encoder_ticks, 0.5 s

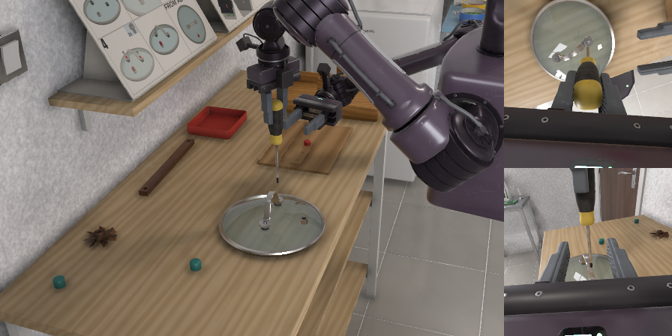R joints 59 69 -80 106 -7 47 63, 483 -96 193, 8 100 -5, 100 -8 0, 46. L joints 132 5 -117 84 -72 45 145, 492 -4 258, -1 0 -100, -36 -93 0, 28. Torso joints 674. Base. Camera -89 1085 830, 44 -75 -49, -87 -49 -4
2725,2833,1138,3253,1967,2588,2765,46,3555,2101,712,3000,1226,2556,3693,28,674,0,0,2048

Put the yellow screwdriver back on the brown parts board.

2729,2727,1140,3254,1957,2481,2765,46,3518,2110,744,3001,1202,2512,3876,0,674,0,0,2048
